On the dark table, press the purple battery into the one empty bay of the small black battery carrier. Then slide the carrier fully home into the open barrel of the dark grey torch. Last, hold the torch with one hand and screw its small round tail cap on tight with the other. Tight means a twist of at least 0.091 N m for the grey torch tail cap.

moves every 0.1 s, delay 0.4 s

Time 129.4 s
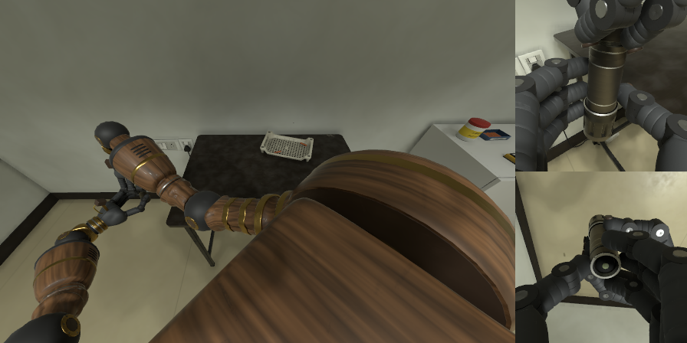C547 R390629358482598502508503400022t500483643i523509643m500522647r477509643e469596311 L385644357552510585583519448021t500521644i523483646m500482646r477480647e409604249

R501499500490551500500t500509497i500502501m500487496
R501499500491550501500t500507498i500503501m500488497r500503501
R500499500491550501500t500504498i500504501m500489497r500503501
R500499499490551501500t500502500i500504502m500491498r500504502
R500499500490551501500t500502499i500504501r500504501
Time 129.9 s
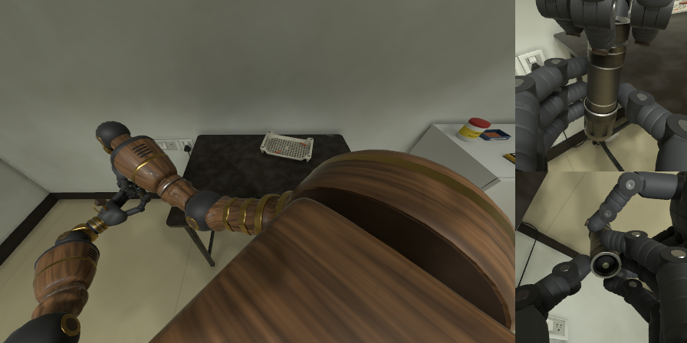C547 R390629358482598501423486438022t500483644i523509643m500523647r477508644e469596312 L385644357552510585583518448021t500521644i523483646m500482646r477481647e408604249

R500500500490551501500t500504499i500502501m500490498r500502501
R500499500491551501500m500492498
R501499500491551501500t500506498m500492498
R501499500490551501500
R500499500490550501500m500493498
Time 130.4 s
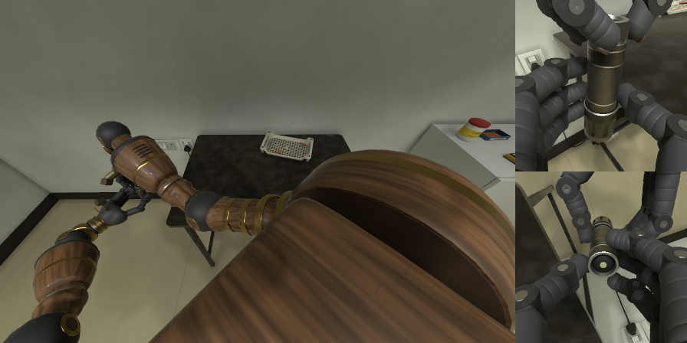C547 R390629358481598501406482529023t500480645i523513646m500521647r477512646e469596311 L385644357552510585583518447021t500521644i523482646m500482646r477481647e408604250

R500499500490550500500t500505498
R500499499490551501500
R500499499490551501500r500501500
R501500500490551501500m500492498
R501499500491551501500t500507498r500500499
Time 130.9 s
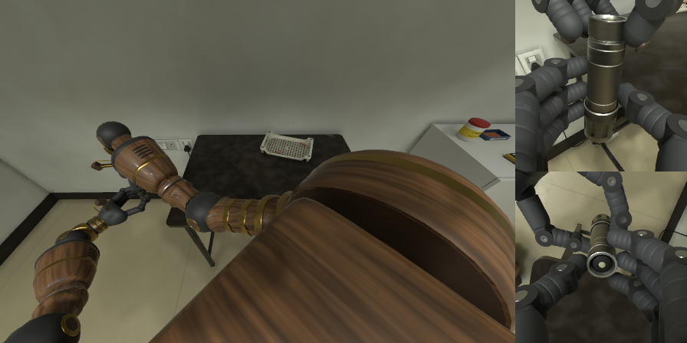C547 R390629358480598502472493596023t500480645i523514646m500521647r477513646e469597311 L385644357552510585583518447021t500521644i523482647m500482646r477481646e409604250

R501498499491551501500t500508497i500499499m500491497r500499499
R501499500490550501500t500509497i500498499r500498499
R501500501490550501500t500510497m500491497
R501500501490551500500t500511496i500498499m500490496r500498499
R500499500490551501500r500498500
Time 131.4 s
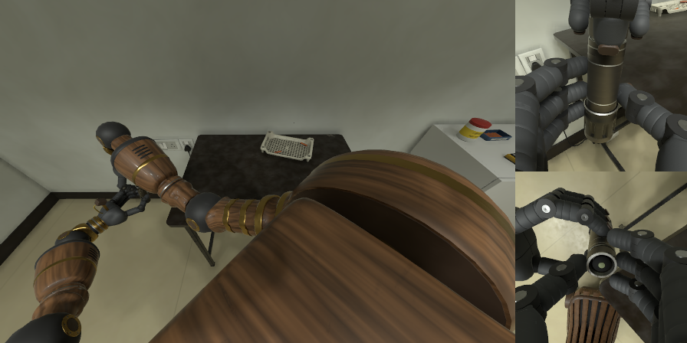C547 R390629358481598502563510577023t500479645i523514646m500520647r477514646e469597311 L385644357552510585583518447021t500521644i523482647m500482646r477481646e409604249

R501499499491546501500i500499500
R501499499495527500500m500489497
R501499499498509500500t500511496i500499500
R500499499 L499499499
Rt500510497
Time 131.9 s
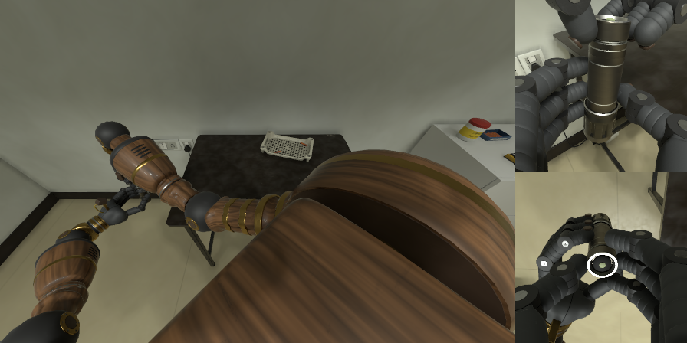C547 R390629358481598502598519491023t500480645i523512645m500521647r477512645e469596311 L386644358552510585583519447021t500521644i523483646m500482646r477481646e408603250

Rt500509497i500501500r500501500
Rt500506498m500492498
Rt500502499i500501500m500498499r500501500
Rt500499500m500501500
Rt500498500i500502500m500502500r500502500
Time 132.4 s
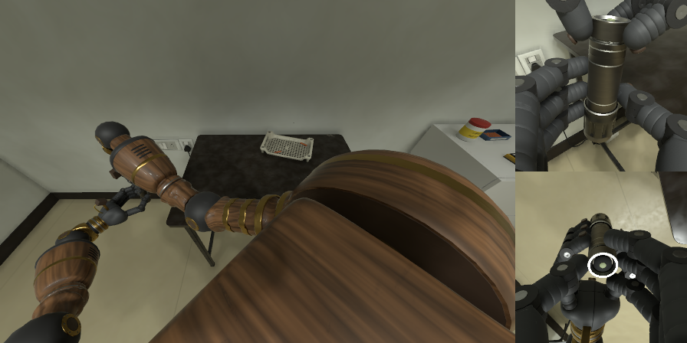C547 R390629358481598502592518466023t500481645i523511645m500521647r477511645e469596311 L386644357552510585583519447021t500521644i523483646m500482646r477481646e409604250

Rt500497500i500504500m500504500r500503500
R501499499t500496500i500506501m500505500r500506501
Rt500495499i500509501m500503499r500510501
Rt500495499i500508501m500500499r500509501
Rt500498500i500506501r500507501
R499499499
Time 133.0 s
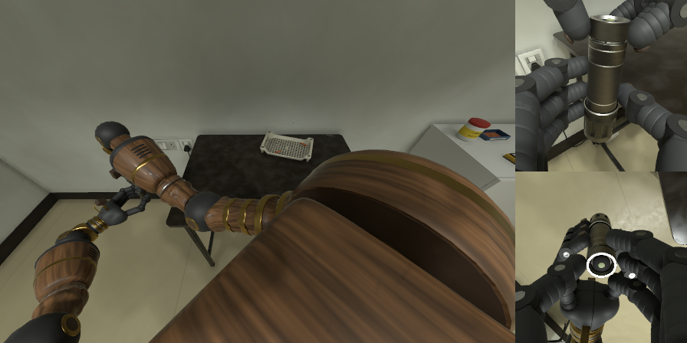C547 R390629358482598502593518467028t500478645i523514645m500523647r477513645e469596311 L386644357552510585583518447021t500521644i523483646m500482646r477481646e409604249

Rt500501500i500502501 L500499499
R501500499t500501500r500501500
R502501500501495500500
R502500500505477499500 L501500501
R501499500508459499500
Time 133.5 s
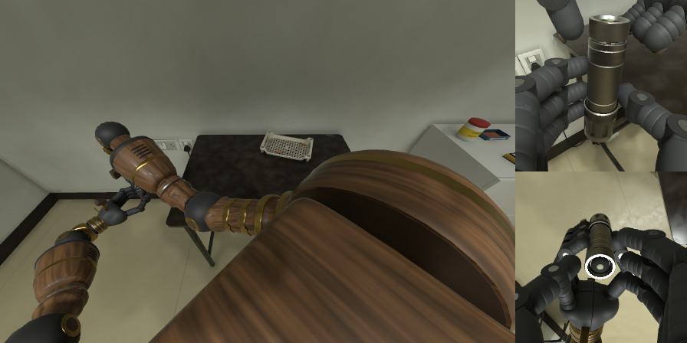C547 R389629357482598502593518467035t500473645i523523646m500525646r477523646e469596311 L385644357551510585583518448021t500521644i523483646m500482646r477481646e409604249

R500499500509451500500
R500499500510449500500
R500499500510449499500
R500499499510449499500
R501499500510449499500
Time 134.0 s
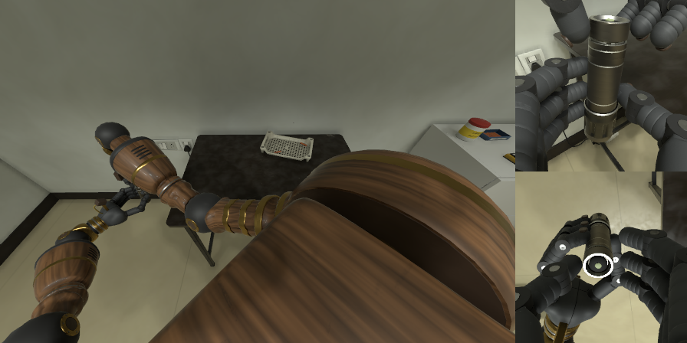C547 R390629357482598502598518500034t500474645i523524647m500525646r477524646e469597311 L385644357552510585583518448021t500521644i523483646m500482646r477481646e408604250

R501500500510449499500
R500500500510449499500
R500499499509449499500
R501498499509449500500
R501499500510449500500 L500499499
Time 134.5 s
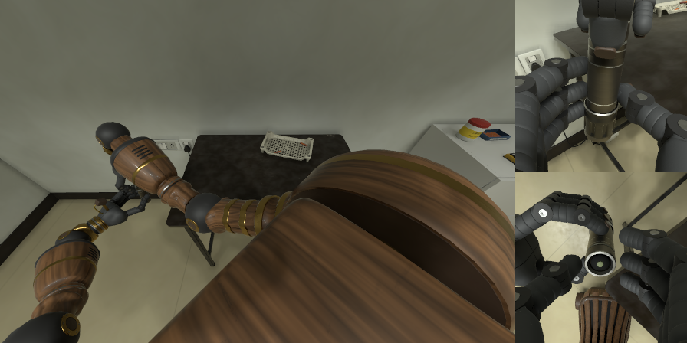C547 R390629358481598502555509583034t500474645i523524647m500525646r477524646e469597311 L385644357552510585583518448021t500521644i523483646m500482646r477481646e408604250

R501500501510450499500 L500499501
R501500501510450499500 L501500501
R501499500510449499500
R500499500510449499500
R500499499509449499500 Li500518492m500518492
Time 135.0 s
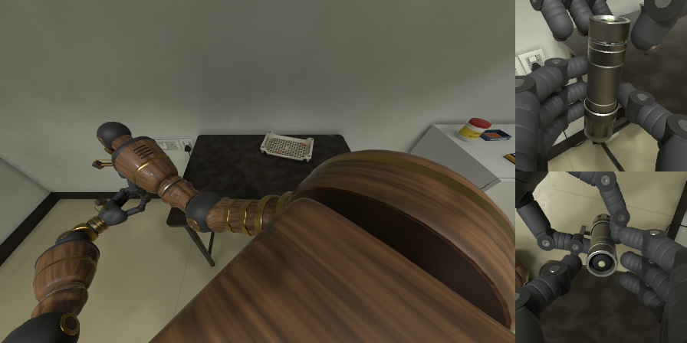C547 R390629358481598502462491592034t500474645i523524647m500525646r477524646e469597311 L385644358552510585583518447021t500521644i523483646m500482646r477481646e408603250

R500500499509449499500
R500500499510449499500 L499499499
R500499499510449499500
R500499499510449499500
R500499500510449500500
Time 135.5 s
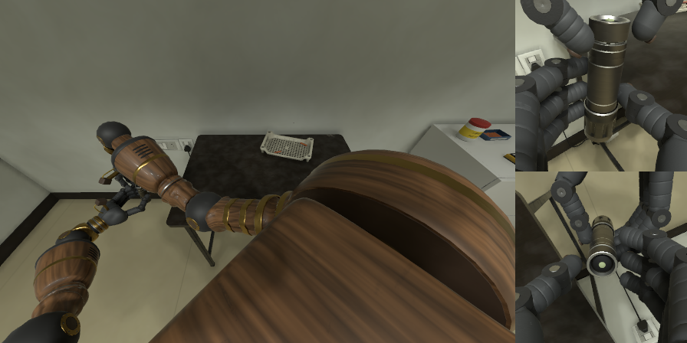C547 R390629358481598501404481520034t500474645i523524647m500525646r477524646e469597311 L386644358552510585583518447021t500521644i523483646m500482646r477481646e408604250

R500500500509449499500
R500500500510450499500
R500499500510450499500
R501500499510449499500 L501499500
R501499499510449499500
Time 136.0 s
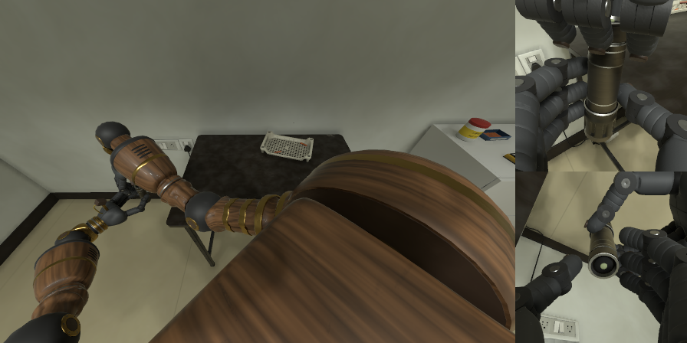C547 R390629358481598501431488429034t500474645i523524647m500525646r477524646e469596311 L385644357552510585583518447021t500521644i523483646m500482646r477481646e409604249

R501499499509449499500
R501498500509450500500 L501499499
R500499500507465500500
R499500499503485500500
R498500499501496500500
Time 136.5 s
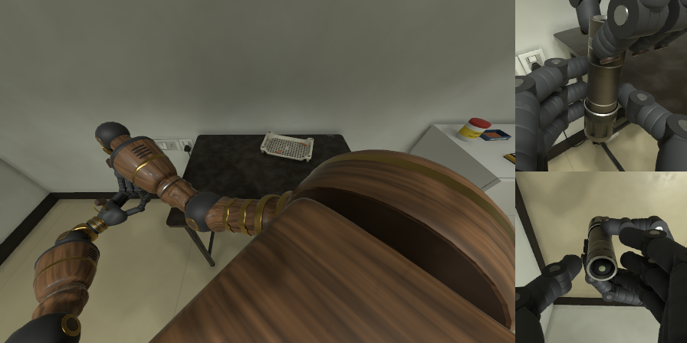C547 R390629357482598502519505402034t500474645i523524647m500525646r477524646e469596311 L386644357552510585583518447021t500521644i523483646m500482646r477481646e409604249

hold
Rt500501500i500498500m500499500r500499500
Rt500505500i500495500m500495500r500495500 L500499500
Ri500495500 L500499500
Rt500505500i500495500m500495500r500495500 L501499500
